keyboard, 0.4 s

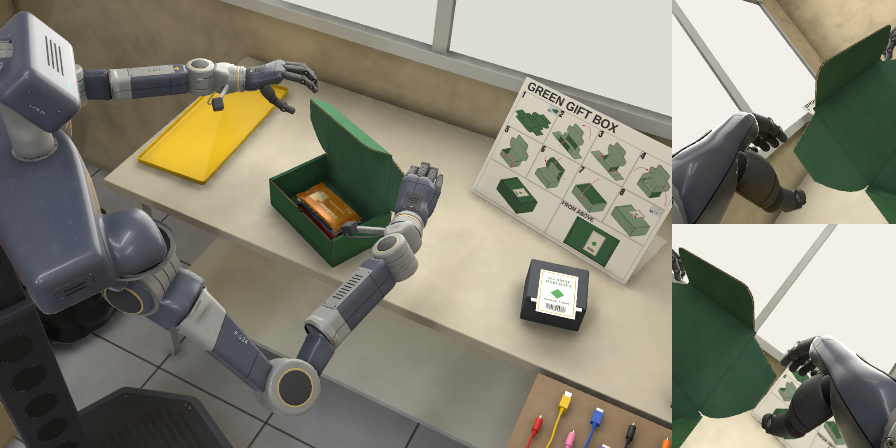R 180 1063 1157, 24 65 72, 20 -76 62, 68, tips 15 5 124, 21 88 125, 4 88 125, -13 89 121, -28 89 109. L -64 1063 1479, 76 65 2, -65 76 -2, 67, tips 15 -6 125, 21 -88 125, 4 -88 125, -12 -89 122, -27 -88 109. Base. Camera 1263, 1 71 71, 100 -2 0

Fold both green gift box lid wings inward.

R> d35 f6 w36 x1 L> d47 f6 w27
